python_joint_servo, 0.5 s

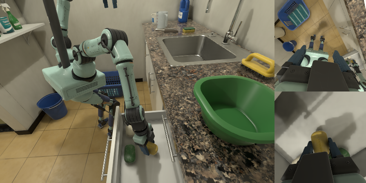R joints 90 42 -11 87 56 29 -68, -131 -711 667, 7 -25 -97, -96 -26 0, 53. L joints -57 24 -12 55 -16 108 39, 297 -20 1176, 0 0 -100, 0 -100 0, 94. Torso joints 267. Camera -359 -902 1264, 53 56 -64, 68 -73 -7
right.servo_j([1.573, 0.737, -0.196, 1.514, 0.979, 0.506, -1.183])
right.gripper.move(0.053)
left.servo_j([-0.988, 0.424, -0.218, 0.962, -0.283, 1.887, 0.683])
left.gripper.move(0.094)
torso.move(0.267)

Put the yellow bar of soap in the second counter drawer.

right.servo_j([1.580, 0.814, -0.168, 1.458, 1.004, 0.472, -1.200])
right.gripper.move(0.044)
left.servo_j([-0.989, 0.426, -0.218, 0.960, -0.283, 1.888, 0.684])
